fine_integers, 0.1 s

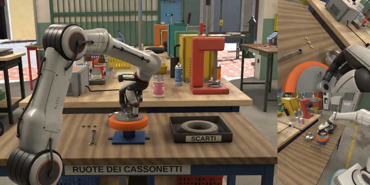R 642 115 104, 2 4 -100, 47 88 5, 13, tips 24 42 155, 25 88 157, 9 64 89, -14 61 79, -31 59 72. Base. Camera -445 -710 523, 80 56 -22, 57 -82 -2
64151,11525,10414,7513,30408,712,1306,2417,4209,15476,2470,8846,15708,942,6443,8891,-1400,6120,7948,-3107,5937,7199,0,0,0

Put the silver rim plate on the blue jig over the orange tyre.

64174,11477,10394,7514,30403,722,1151,2421,4108,15465,2471,8954,15708,944,6447,8883,-1419,6157,7921,-3031,5868,7278,-23,-3,-2
